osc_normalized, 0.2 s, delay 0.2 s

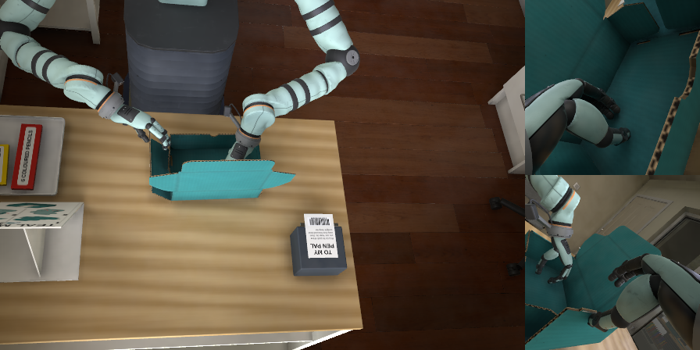R 500 -69 157, 30 46 -83, 46 70 55, 55, tips 13 6 105, 18 73 105, 4 74 105. L 513 122 16, 2 -1 -100, -90 43 -3, 25, tips 13 -21 104, 18 -58 105, 3 -58 105. Base. Camera 1066 -64 1221, -40 21 -89, 7 98 19

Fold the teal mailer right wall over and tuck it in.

[0.009, -0.260, -0.066, 0.000, 0.000, 0.000, -0.38, 0.000, -0.007, 0.001, 0.000, 0.000, 0.000, 0.000, 0.000, 0.000, 0.000, 0.000, 0.000, 0.000, 0.000, 0.000, 0.36, 0.000, 0.000, 0.000, 0.000, 0.000, 0.000, 0.000, 0.000, 0.000, 0.000, 0.000, 0.000]
